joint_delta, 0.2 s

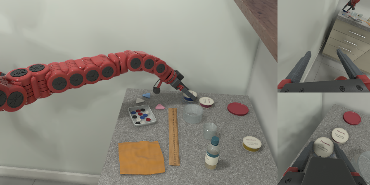R joints 4 30 13 0 -9 -16 12, 814 -536 34, 55 -46 -70, -64 -77 0, 62. L joints 52 5 23 30 -61 32 -33, 460 255 7, 55 -71 -44, -63 -70 34, 80. Torso joints 588. Camera -159 -925 696, 69 48 -54, 56 -83 0

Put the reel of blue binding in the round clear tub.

R439523555495517486413496 L500500500500499500499500
